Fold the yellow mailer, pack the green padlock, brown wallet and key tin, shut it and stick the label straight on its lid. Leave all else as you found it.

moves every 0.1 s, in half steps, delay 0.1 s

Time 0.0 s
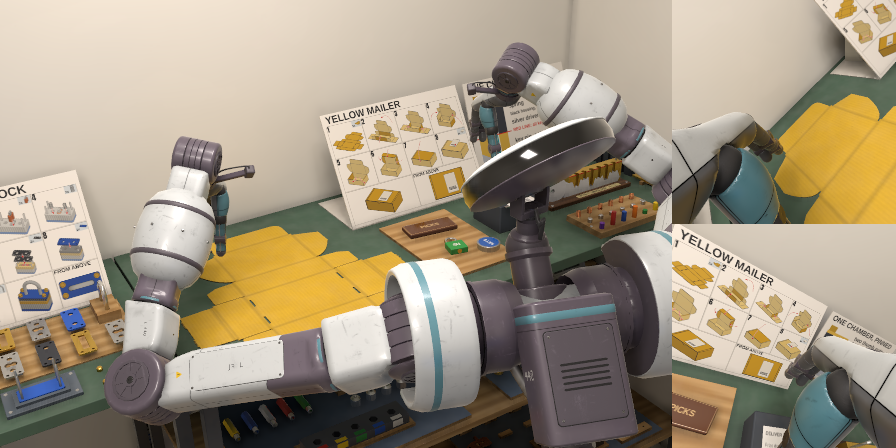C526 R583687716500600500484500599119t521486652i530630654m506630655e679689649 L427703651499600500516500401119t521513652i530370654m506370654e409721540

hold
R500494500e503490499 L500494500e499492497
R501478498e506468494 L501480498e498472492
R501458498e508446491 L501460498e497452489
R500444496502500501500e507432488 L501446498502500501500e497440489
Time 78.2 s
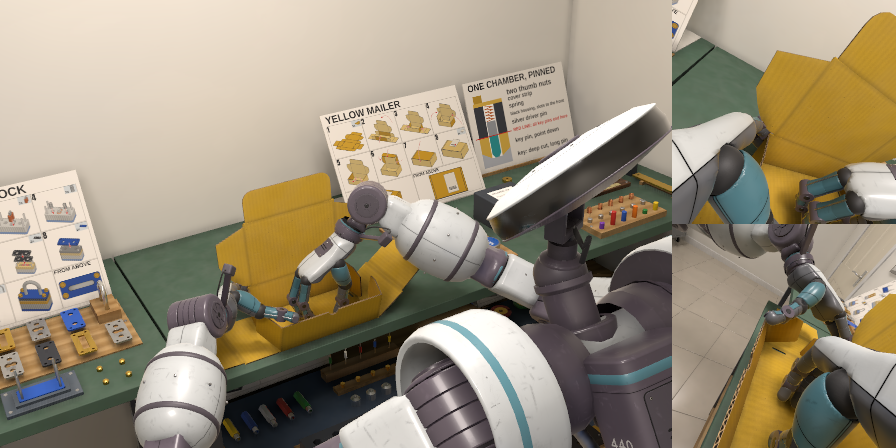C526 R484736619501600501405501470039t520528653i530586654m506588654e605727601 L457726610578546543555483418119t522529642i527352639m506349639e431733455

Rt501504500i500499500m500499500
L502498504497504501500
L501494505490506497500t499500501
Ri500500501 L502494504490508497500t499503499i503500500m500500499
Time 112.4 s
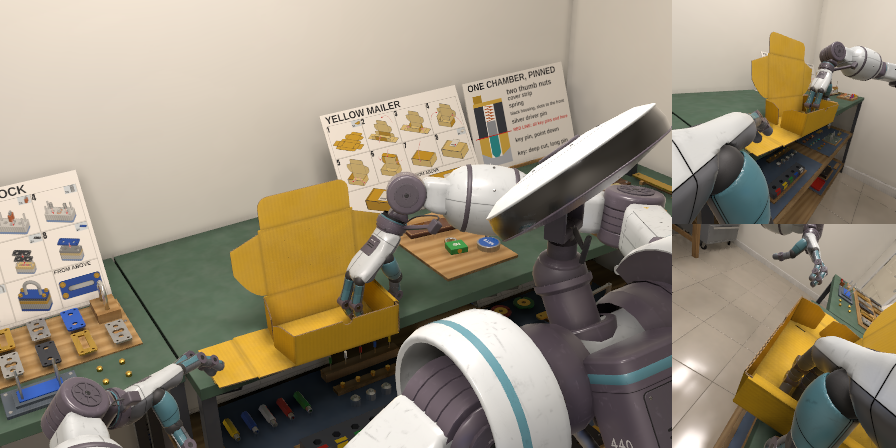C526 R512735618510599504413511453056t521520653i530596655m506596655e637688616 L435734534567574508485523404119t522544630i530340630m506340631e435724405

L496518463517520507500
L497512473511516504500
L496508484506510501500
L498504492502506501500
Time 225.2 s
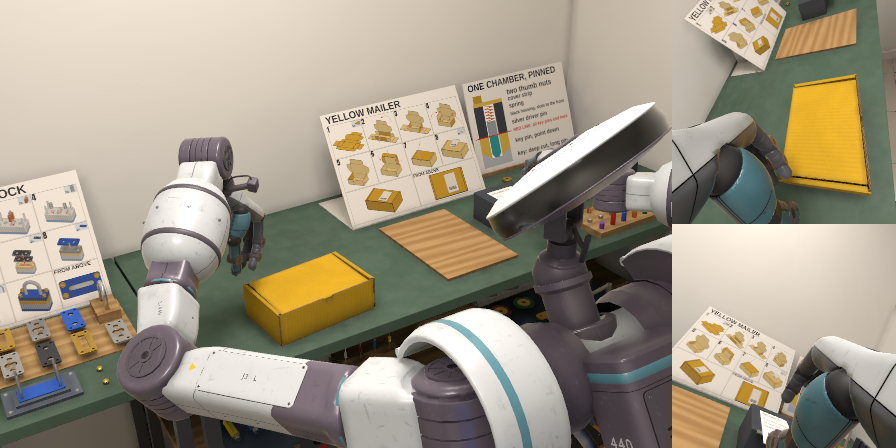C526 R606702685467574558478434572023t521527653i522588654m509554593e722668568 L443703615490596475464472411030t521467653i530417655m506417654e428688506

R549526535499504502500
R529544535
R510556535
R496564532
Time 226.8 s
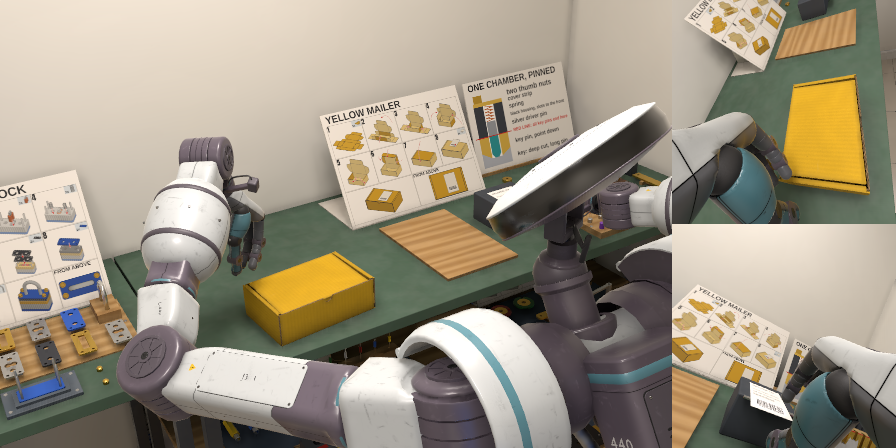C526 R614717695468574559481434573023t521527653i522588654m509554593e720670570 L443703615490596475464472411030t521467653i530417655m506417654e428688506

R493506517
R488510530e479500529
R482512540e474498533
R482508540501502498500
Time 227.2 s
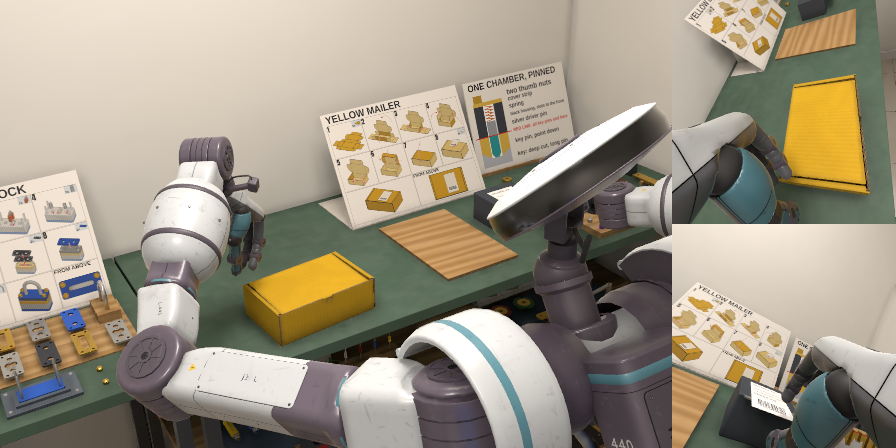C526 R612718699468574559481434573023t521527653i522588654m509554593e719671573 L443703615489596475464472411030t521467653i530417655m506417654e428688506

R481506537
R480502535
R489500524
hold
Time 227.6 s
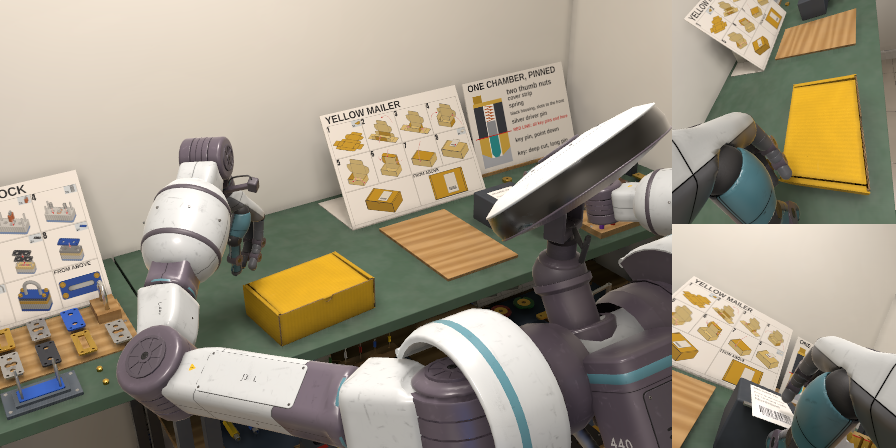C526 R608719707469574559481434573023t521527653i522588654m509554593e713671579 L443703615489596475464472411030t521467653i530417655m506417654e428689506

R500500500
Rt500503500
Rt500507500i500496501
hold
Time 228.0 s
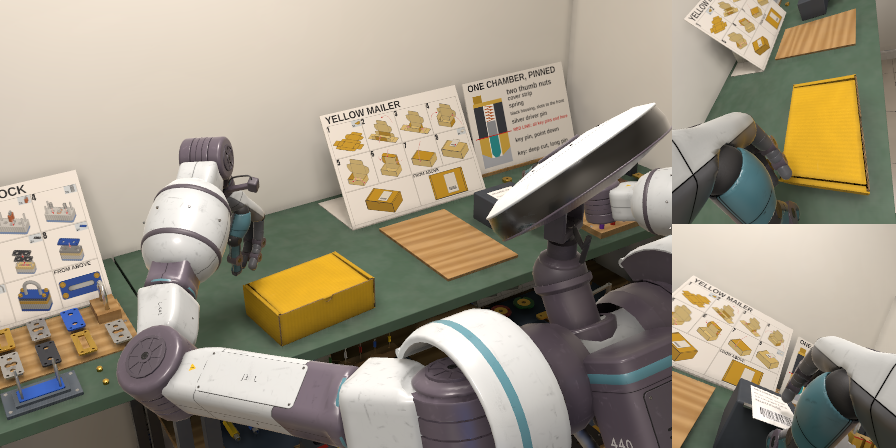C526 R608719707469574559481434573022t522529654i522588654m509554593e712671580 L443703615489596475464472411030t521467653i530417655m506417654e428689506

Rt500506500i501495500
Rt500505500i501494500
Rt500504500i501493500
Rt500505500
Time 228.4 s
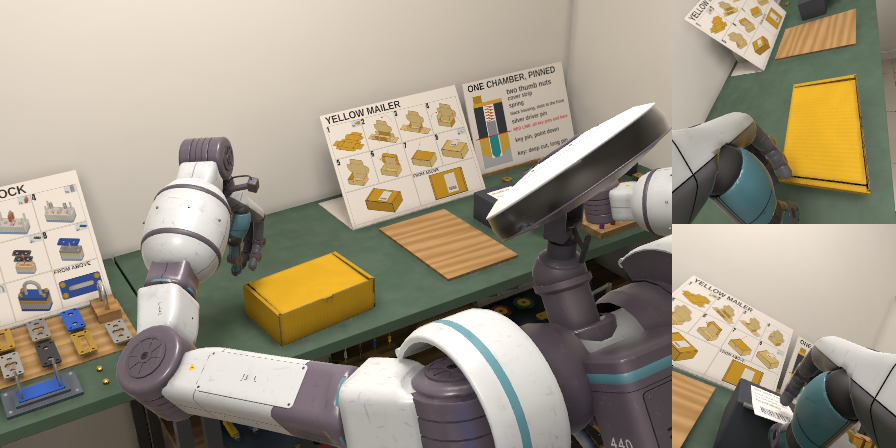C526 R608719707469574559481434573011t522536654i523582655m509554593e712671580 L443703615490596474464472411030t521467653i530417655m506417654e428689506

Rt500505500i501493500
Rt500505500i501493500
Rt500505500i501493500
Rt499505500i500493500
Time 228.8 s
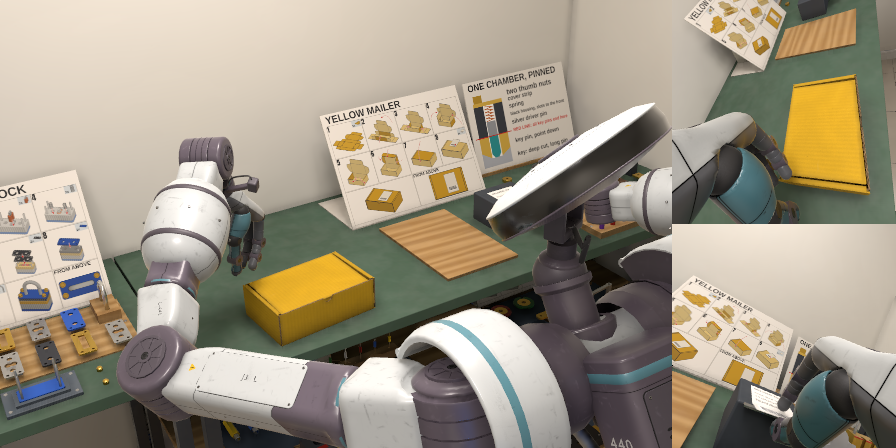C526 R608719707469574559481434573001t522542654i524573655m509554593e712671580 L443703615490596474464472411030t521467653i530417655m506417654e428689506

Rt499505500i500493500
Rt500505500
Rt500506499i500497499
Rt500507498i501492498m500500499
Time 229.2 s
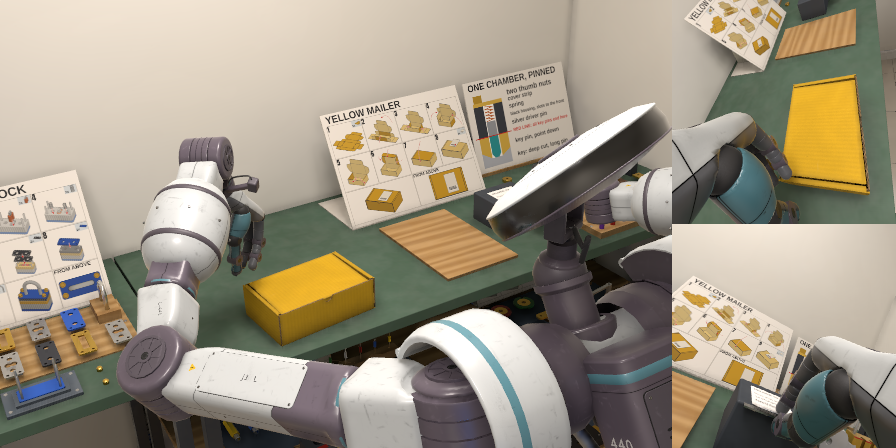C526 R608719707469574559481434573000t521546654i524568656m508554593e712671580 L443703615490596475464472411030t521467653i530417655m506417654e428689506

Rt502516494i504480493m500500497
Rt503525490i506470487m500499496
Rt503527488i506467485m500500496
Rm500500496
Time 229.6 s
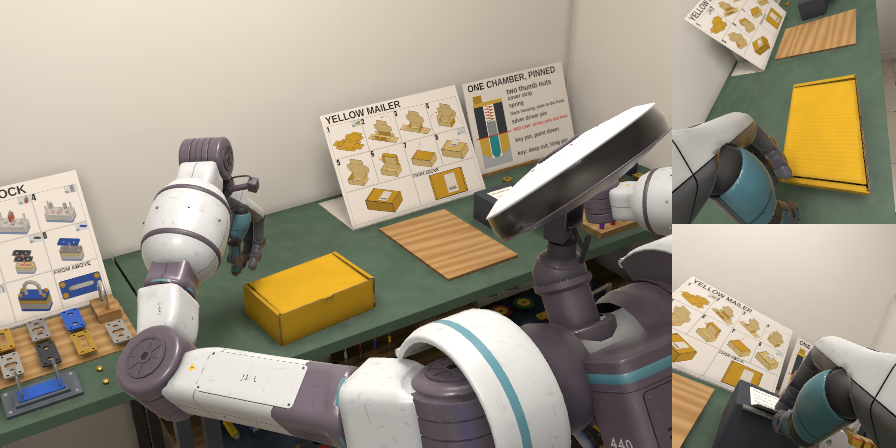C526 R608718707469574560481434572000t522550653i525567656m509554590e712671580 L443703615490596475464472411030t521467653i530417655m506417654e428689506

Ri506469486m500500496
Rm500500496
Rt503524490m500500496
Rm500500496
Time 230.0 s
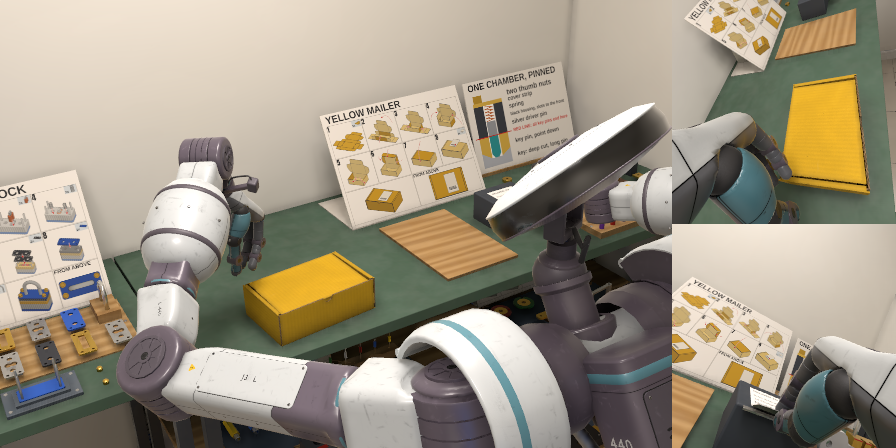C526 R608718707469574560481433572000t521551652i525567656m509554585e712671580 L443703615490596474464472411030t521467653i530417655m506417654e428689506

Rm500500496
R500492500
R497470505m500501497
R494446510
